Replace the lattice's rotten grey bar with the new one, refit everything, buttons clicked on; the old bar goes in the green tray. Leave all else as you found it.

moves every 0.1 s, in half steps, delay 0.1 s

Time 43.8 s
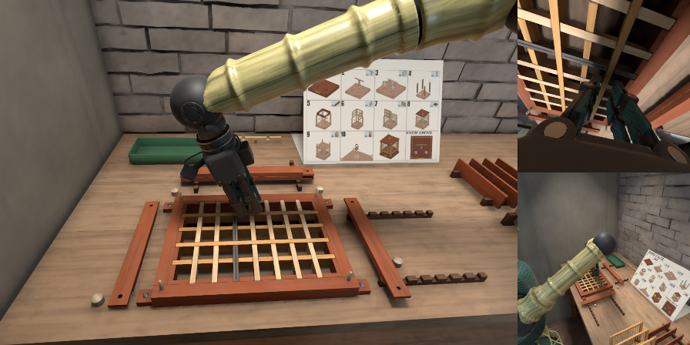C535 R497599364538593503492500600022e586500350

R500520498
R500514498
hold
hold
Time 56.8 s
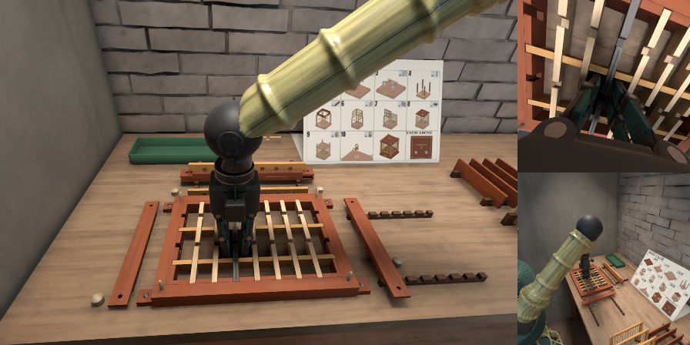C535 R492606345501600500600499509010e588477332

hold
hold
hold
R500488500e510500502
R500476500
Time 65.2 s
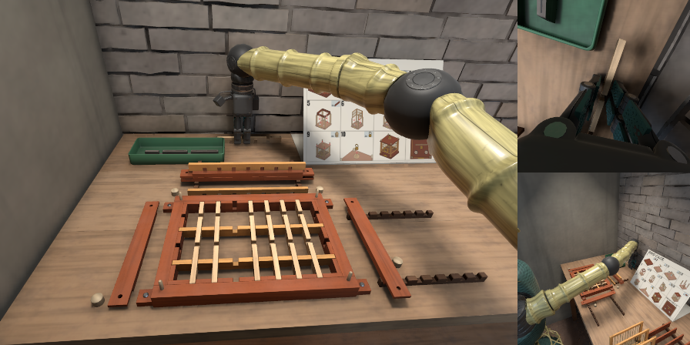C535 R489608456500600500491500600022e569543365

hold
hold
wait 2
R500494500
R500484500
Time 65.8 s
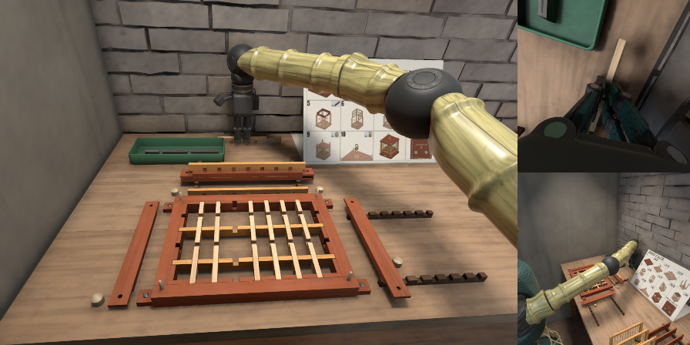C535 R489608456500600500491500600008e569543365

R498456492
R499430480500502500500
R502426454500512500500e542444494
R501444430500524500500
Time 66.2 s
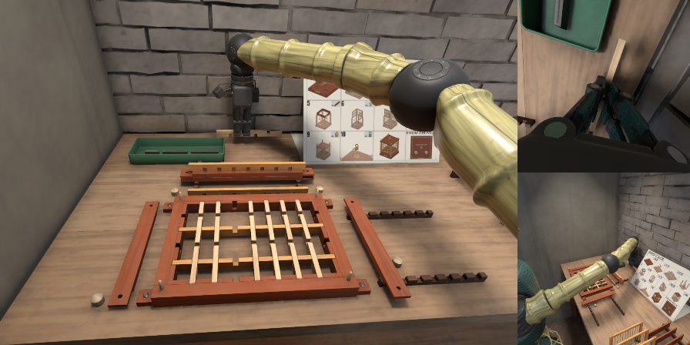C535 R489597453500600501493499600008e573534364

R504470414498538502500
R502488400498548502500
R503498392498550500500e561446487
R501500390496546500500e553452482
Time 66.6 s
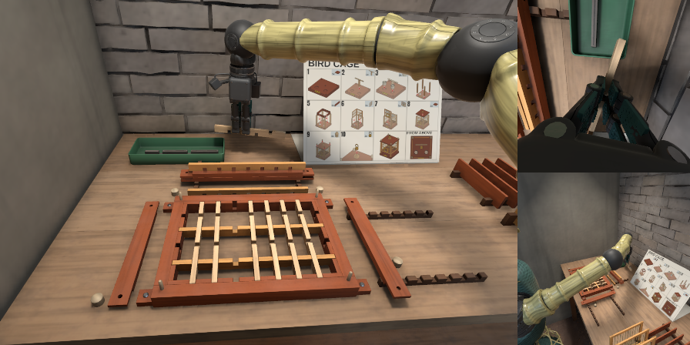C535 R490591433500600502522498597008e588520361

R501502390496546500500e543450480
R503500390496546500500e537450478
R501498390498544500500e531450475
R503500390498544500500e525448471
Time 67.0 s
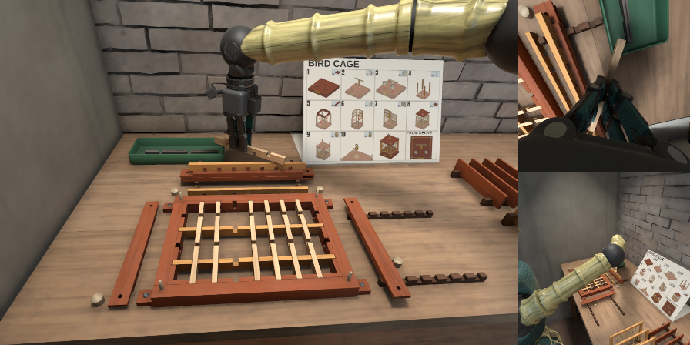C535 R490591409500600501554499584008e597508356

R501500390496546500500e517448469
R501500390498546500500e513448469
R501500390498546500500e509448466
R503500390498544500500e504446464
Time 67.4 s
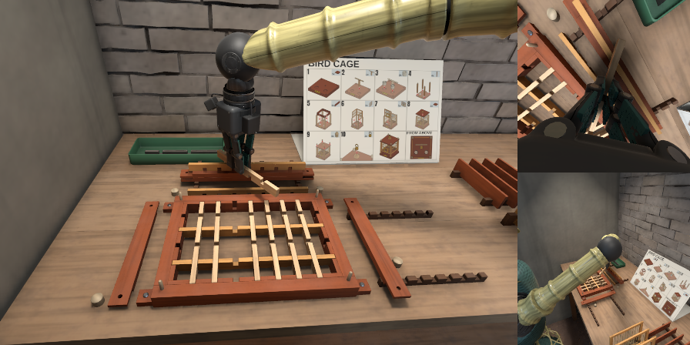C535 R491591388500600501576499565008e600499350

R501500390498544500500e498446460
R501500390498546500500e494446458
R501500394496546500500e488448455
R500502400496544500500e484448455
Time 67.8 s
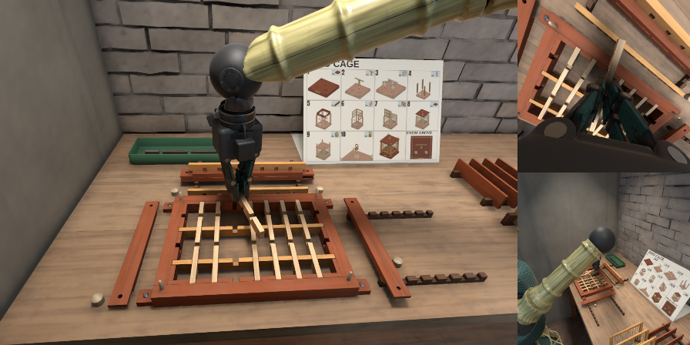C535 R491591361500600501595499532008e599484338

R502514420498536500500e482462465
R501526442498524500500e481480481
R499538466498512500500e480498497
R499540484e482506505
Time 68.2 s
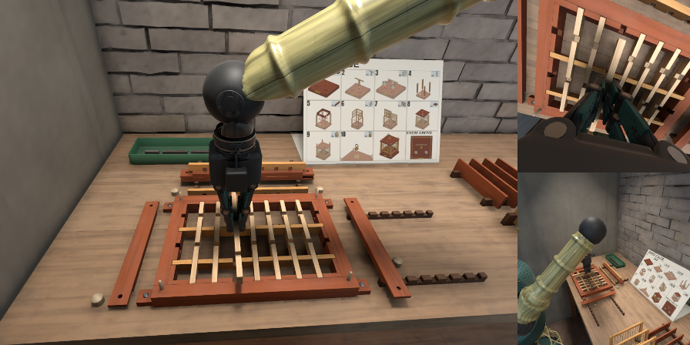C535 R491595346500600500600500509008e595478333

R500526492e490506506
R500510498e498502504
Re500502502
hold
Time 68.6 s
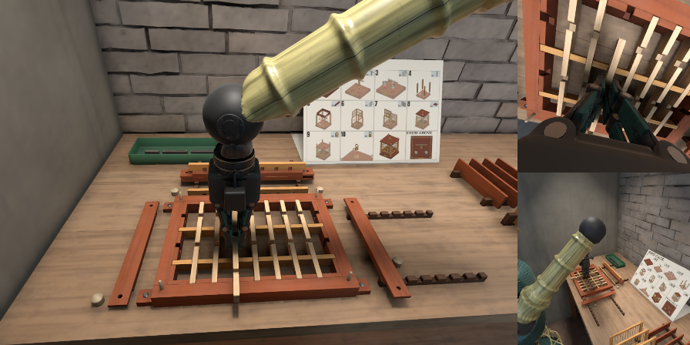C535 R492600344500600500600500509008e594479334

hold
hold
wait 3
R500498496500502500500
R500498492502502500500
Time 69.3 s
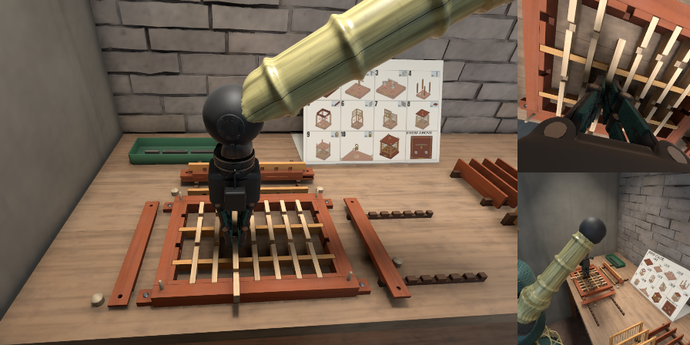C535 R491600344500600500600500508008e594479334

R500500492
R500504496
R500514500
R500524500
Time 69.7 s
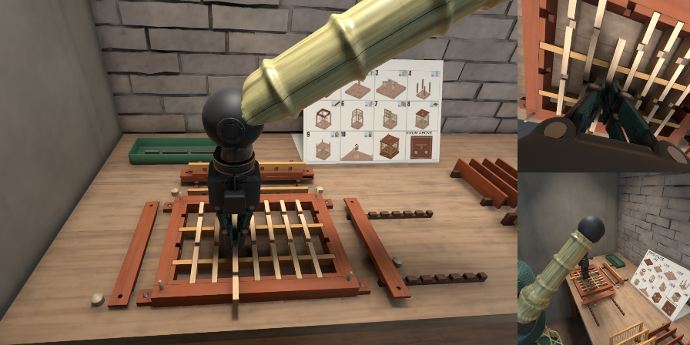C535 R492601343500600500600500508009e592478333

R500528500
R500530500e488508507
R500524498
R500524500
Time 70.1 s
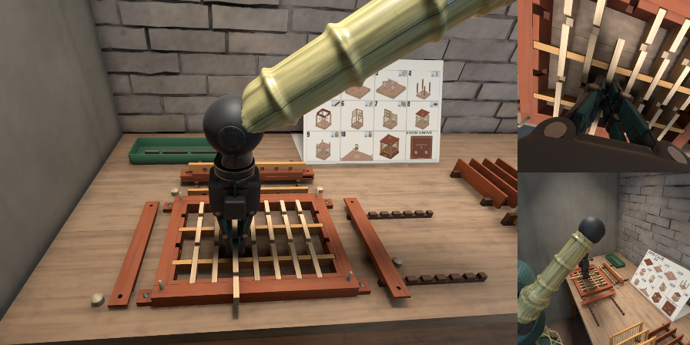C535 R492604343500600501600500508009e591479334

hold
hold
R500504500
R500490500
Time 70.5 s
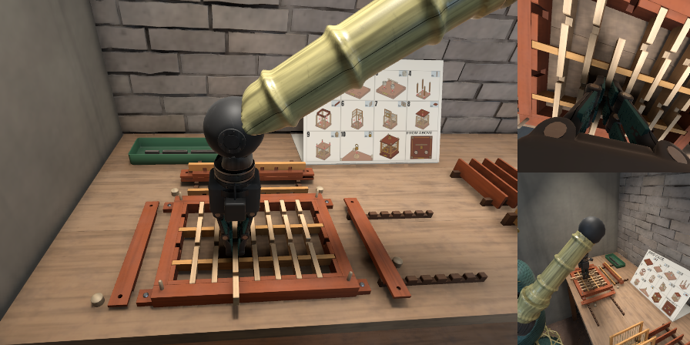C535 R492604343500600501600500508008e591479334

R500474500
R500464498500496500500e518496497
R500476498500470502500
R500494500498442502500
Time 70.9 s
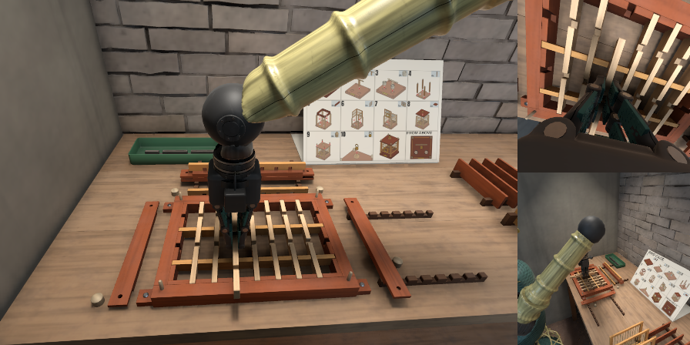C535 R492598343500600501598500517008e595479334

R500502502498428502500e530544541
R500502500500424502500
R500502500500422504500e530548537
R500500498500422504500
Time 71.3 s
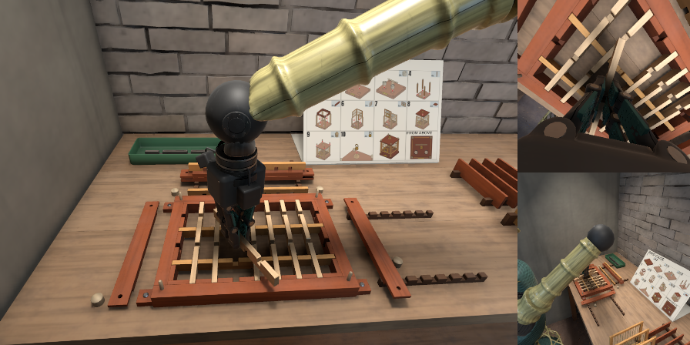C535 R492599343498600499573502568008e602489343

R500500500500422504500e526550535
R498500500500422504500
R500502500500422502500e519550533
R500502498500424502500
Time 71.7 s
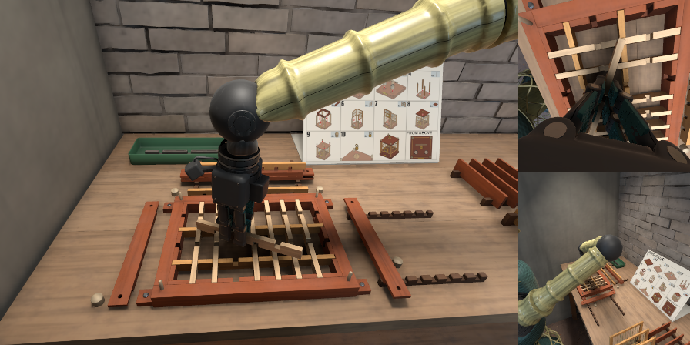C535 R492599343496600497523504597008e607499350

R500502498498424504500e515546527
R500500498498424504500
R500502500500428502500e509542522
R500502500500434502500
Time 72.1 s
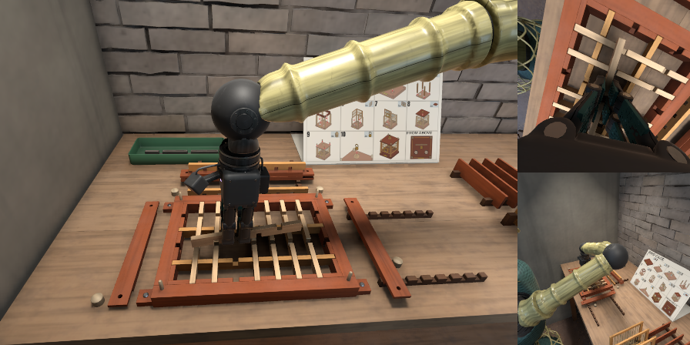C535 R492599343496600494473504596008e609506354

R500502500500444502500
R500500500500454502500e503524512
R498500500500460502500
R498500500500460502500
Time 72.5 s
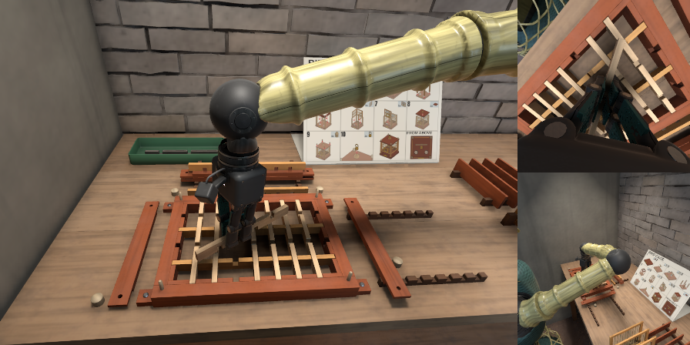C535 R492599343497600493437504577008e610513357

R500500500500460502500e502522510
R500500498500460502500
R500502500500460502500
R500500498500458500500e500520508
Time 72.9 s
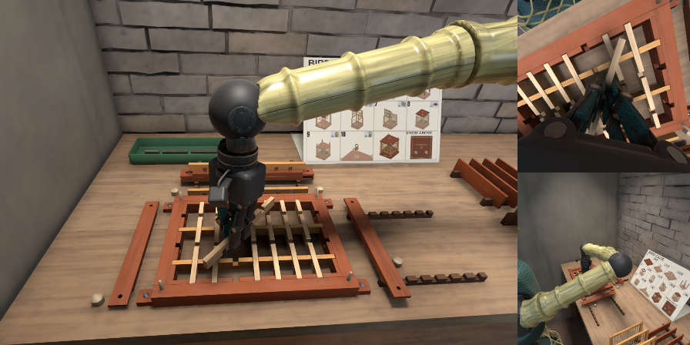C535 R492599343498600492414502551008e611518360

R500500498500458500500
R500502500500460502500
R500500500500460502500
R500500500500460502500e498520508
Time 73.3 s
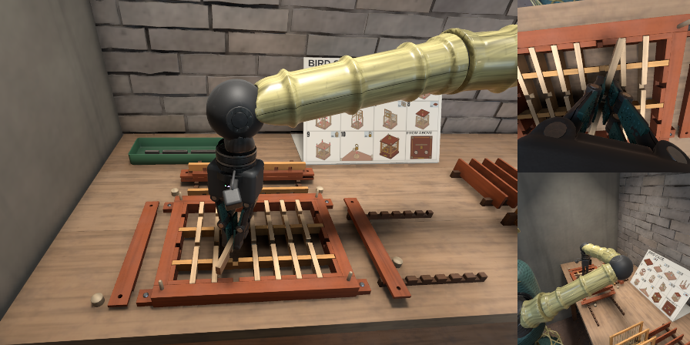C535 R492599343500600492402502522008e610522361

R498500500498460502500
R500502500498462500500
R500508498500472500500
R500512498502484500500e500516506
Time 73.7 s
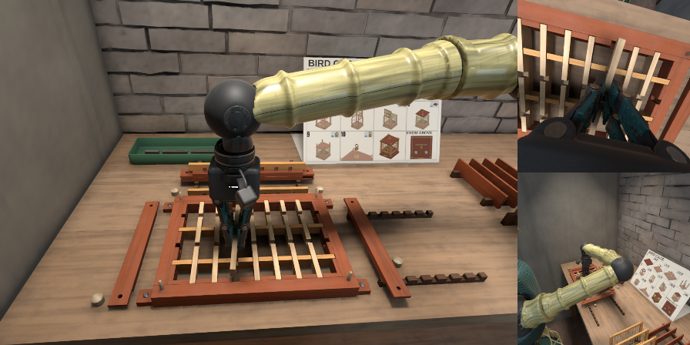C535 R492600343501600491400501495008e610525362

R500510500500492502500e502512504
Re502506502
hold
hold
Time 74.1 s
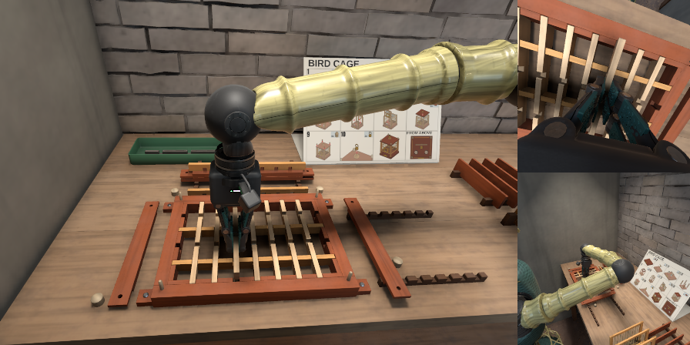C535 R492601343501600491400500492008e610527363

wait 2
R498502498498500500500
R498512498
R498522500
R500526500
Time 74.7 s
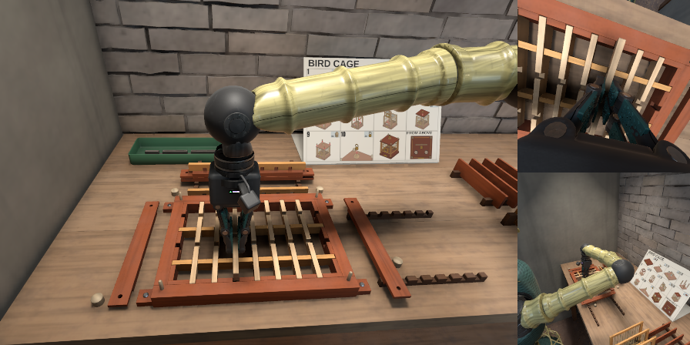C535 R492603343501600490400500492008e609528364

R500524500
R500516500
hold
hold
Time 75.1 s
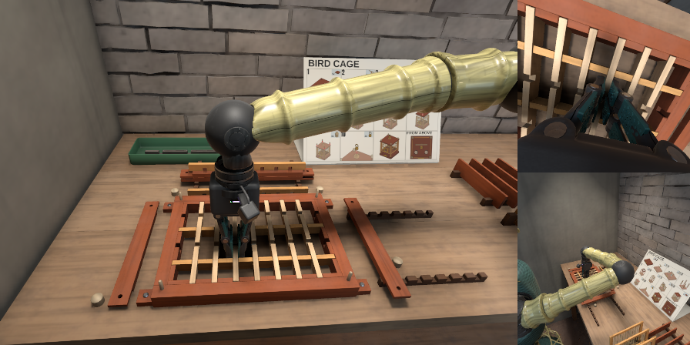C535 R492607343501600491400500492008e609529364

R500502498500500500513
hold
hold
hold
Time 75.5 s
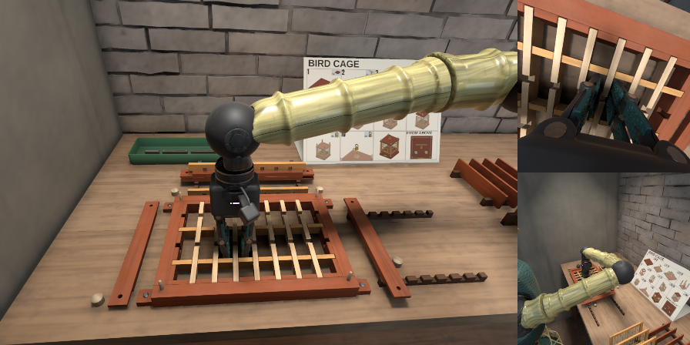C535 R492607343501600491400500492022e609529364

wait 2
R498472500e502494498
R500442504e506480492
R499420516e511470488
R501418530500504498500
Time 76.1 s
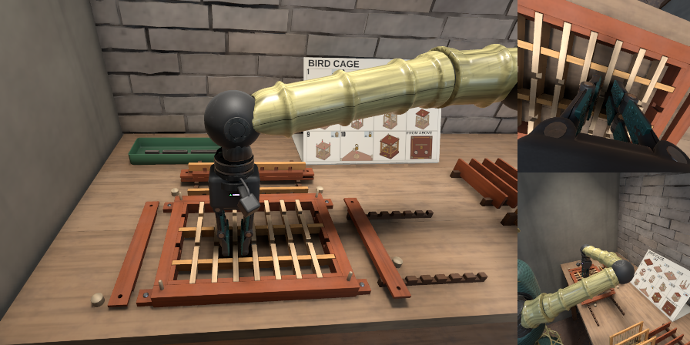C535 R492599344501600491400500492022e611526363

R500440542506526494500
R500470550515550489500e485452481
R501488564517564485500e475456483
R502496580519568485500e469458485
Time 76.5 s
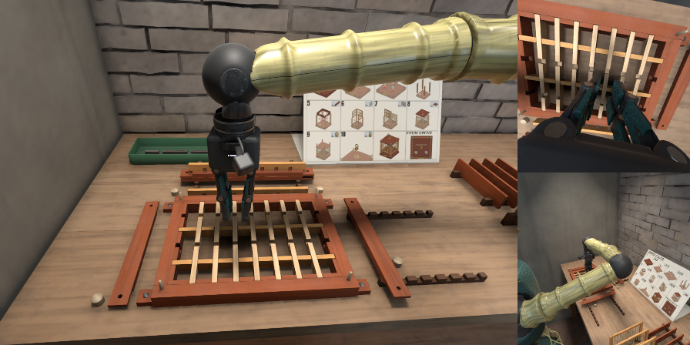C535 R492588354505600497402505517022e608516359

R502498588519570485500e463462486
R502500590521570483500e455468486
R504500594521570483500e448474488
R502500592521568485500e444478490
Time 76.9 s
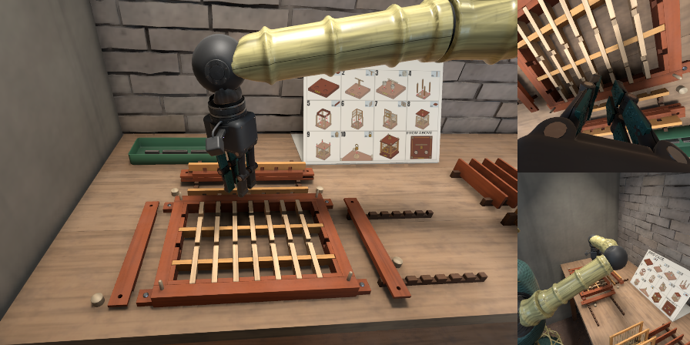C535 R492588370515599503421510560022e602510357

R502500592521570485500e440484491
R502500590521568483500e436492493
R502500580519562485500e438498495
R503502564517554487500e446502496
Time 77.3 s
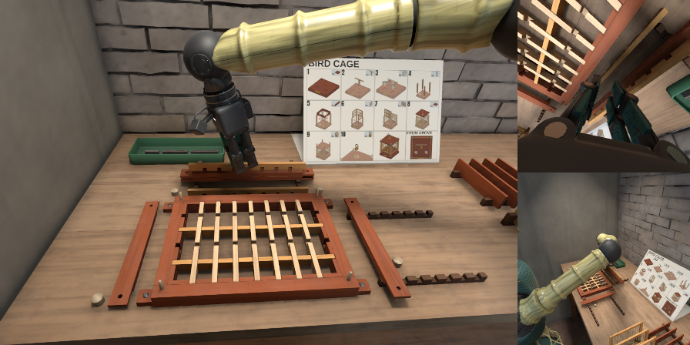C535 R493588391530595505463506593021e589507355

R502512544512536491500
R501520528506516496500
R501516514504506498500
hold
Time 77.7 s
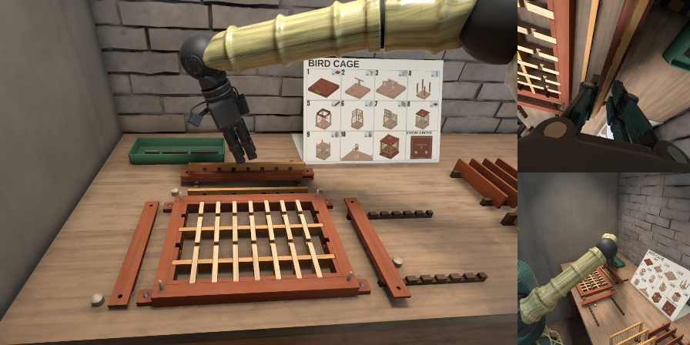C535 R494591402537593503492500600022e581509355

R498500498
hold
hold
hold
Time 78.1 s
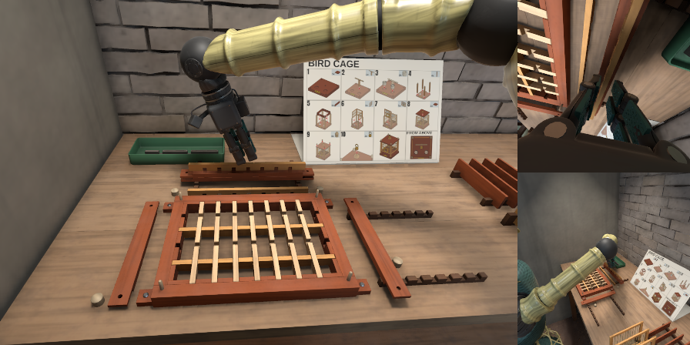C535 R493591402538593504492499600022e580509355

R500504500
R500508500
R500516500
R498520500
R498516500
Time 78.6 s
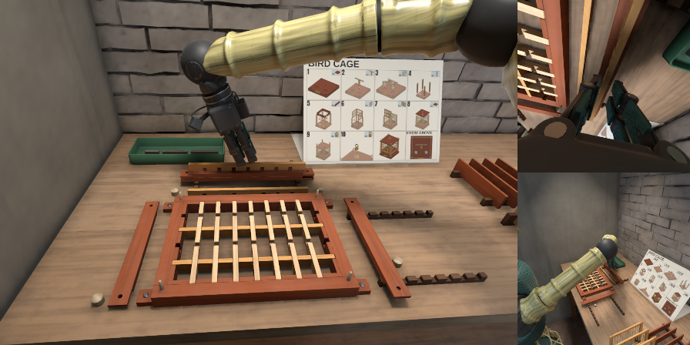C535 R493593402538593504492499600022e580510355

R500506500
hold
R500498500498500500478
R500500500
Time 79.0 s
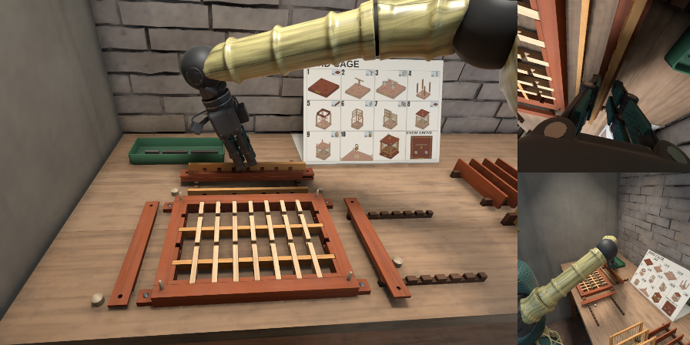C535 R493595402538593504492499600021e580511356

R500500500500500500500
hold
hold
hold
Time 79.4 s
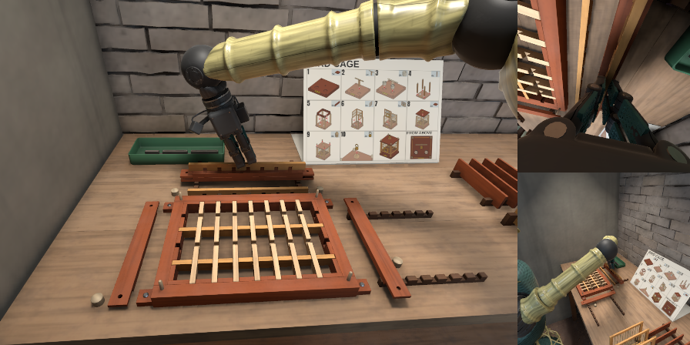C535 R493595402538593503492500600008e580511356

R500494498
R500486496
R501478482e510490496
R502476462e516484495
R505484436e521474489
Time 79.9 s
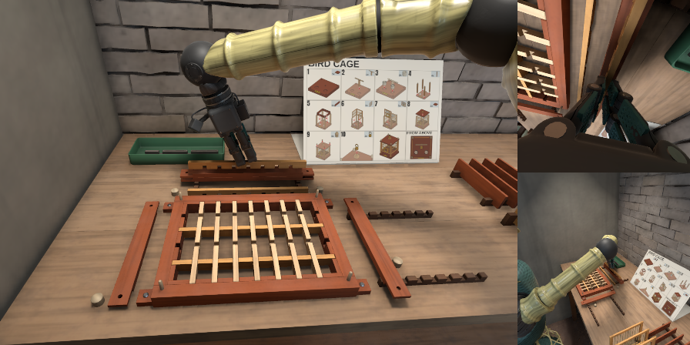C535 R494592399537593503492500600008e582508355

R508494414e525470485
R508498402e523472485
R506498400e521472485
R506500398e517472485
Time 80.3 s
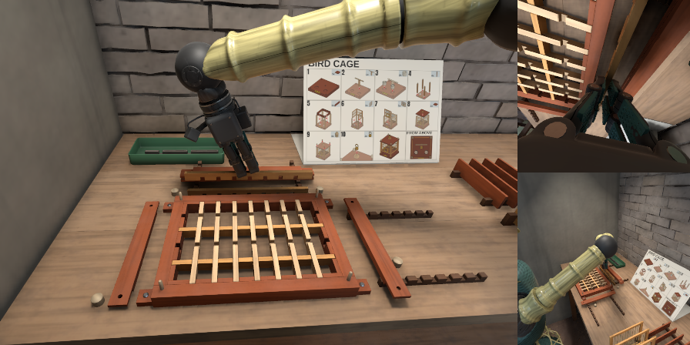C535 R495590380537593504492499600008e587501351

R507500396e513474485
R509498396e511476484
R508500400e507476484
R506506410e503482488
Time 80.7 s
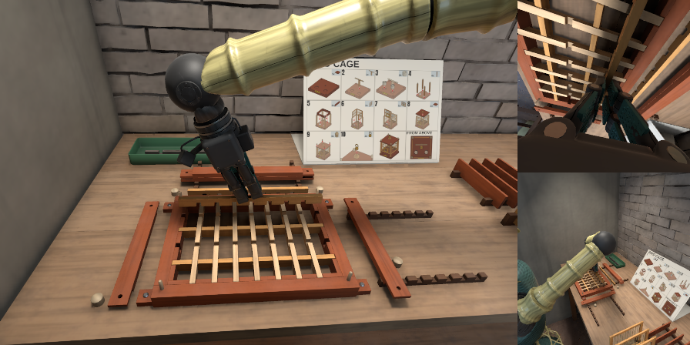C535 R497590358537593504491499600008e589495347

R505514426e496490494
R502526454e494502502
R501534478
R500524492
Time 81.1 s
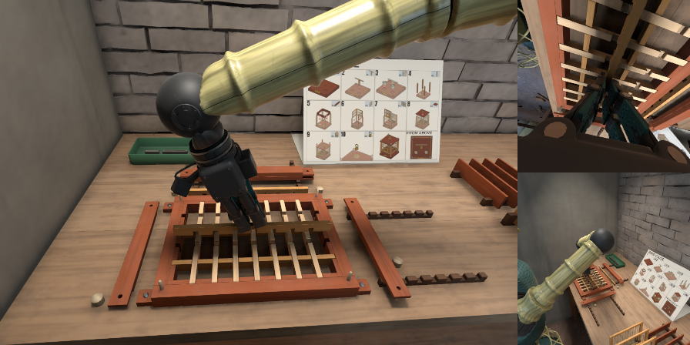C535 R498593345537593504492499600008e588494347

hold
hold
R500500500
hold
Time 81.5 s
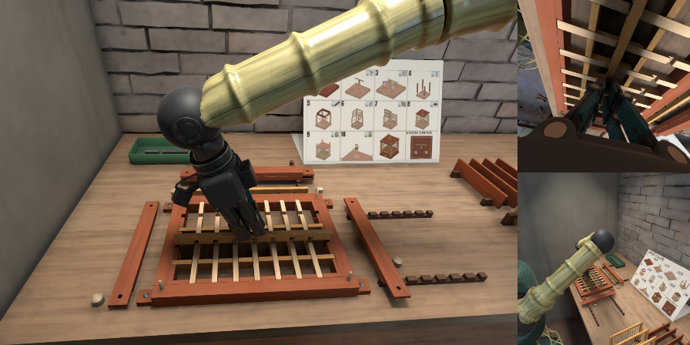C535 R498596344538593503492500600008e587495347

hold
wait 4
R500502500
R500506500
R500514500
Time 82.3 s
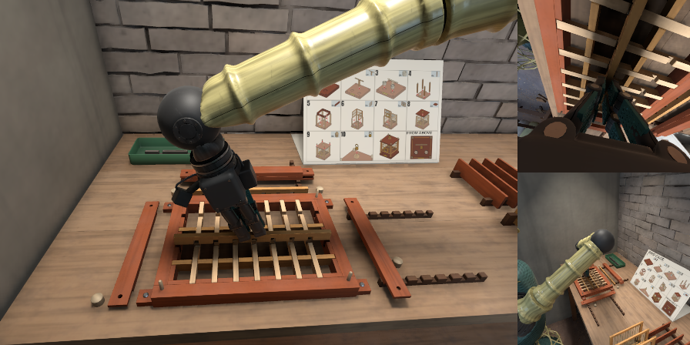C535 R498597344537593503492500600008e587495347

R500522500
R500528500
R500526500e496516510
R500514500
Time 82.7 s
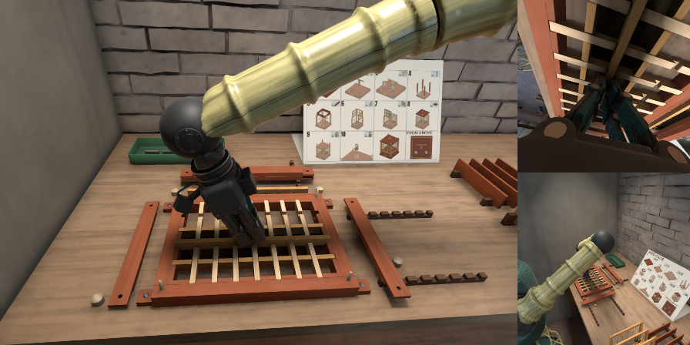C535 R498601344538593503492500600008e586497348

R500504500
hold
hold
R500502500500500500514
hold
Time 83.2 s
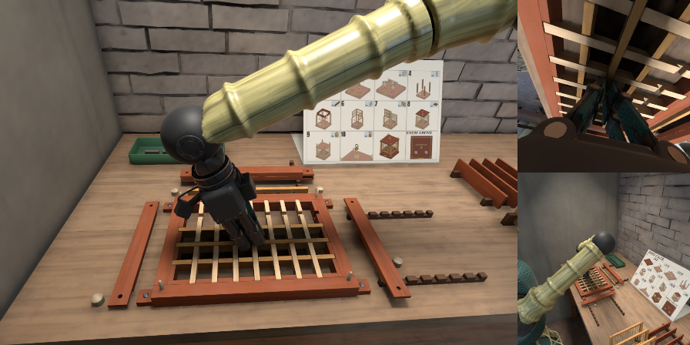C535 R498603344538593503492500600008e586498349

hold
hold
hold
hold
R500484500
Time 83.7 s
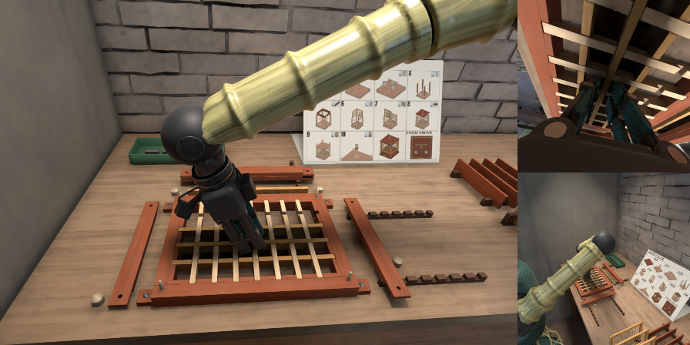C535 R498603344538593503492500600022e586498349

R500470502
R497466518
R496472540e510500502
R495484572e508514510
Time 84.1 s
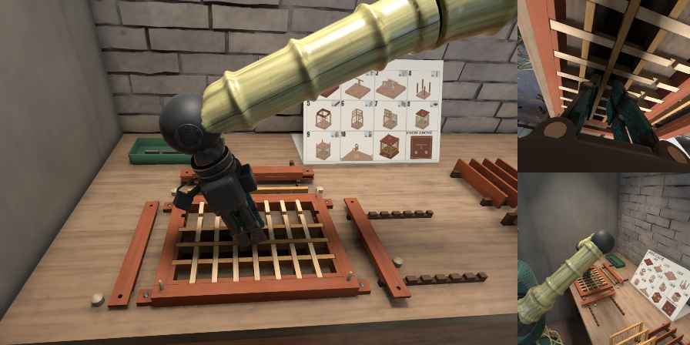C535 R498598346537593503492500600022e587496348

R494496594e501524516
R493500604e497526516
R491500606e491526516
R491500606e487528515
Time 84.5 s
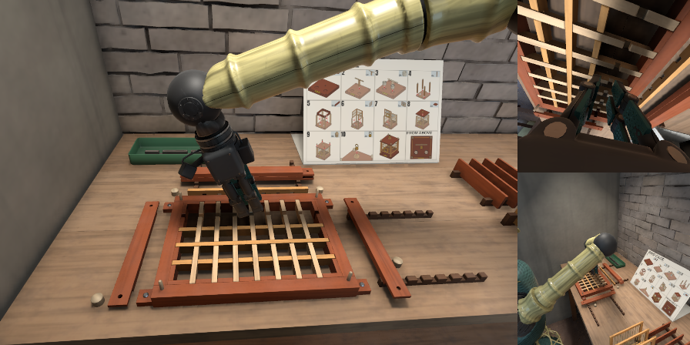C535 R496596367538593502492501600022e587502352

R492504602e485528515
R495516578e485526513
R496524552e487524511
R497522524
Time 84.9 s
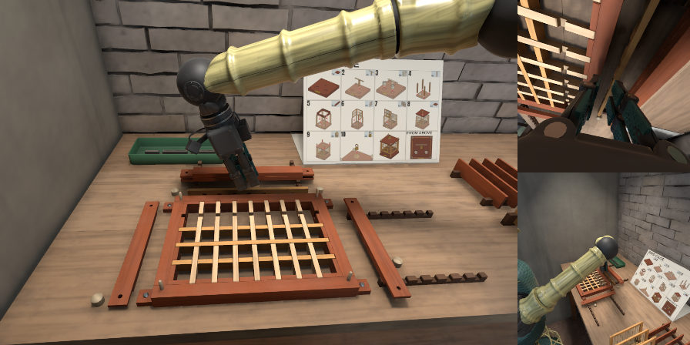C535 R495598386538593502492501600022e584508355

R500516506
R500506500
hold
hold
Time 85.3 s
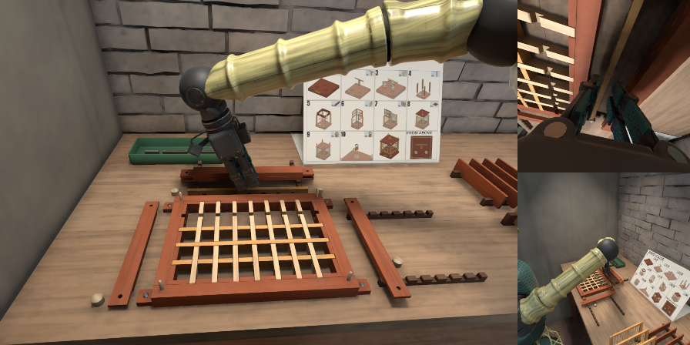C535 R495601389538593503492500600022e583509355

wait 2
R500504500
R500510500
R500516500
R500520500
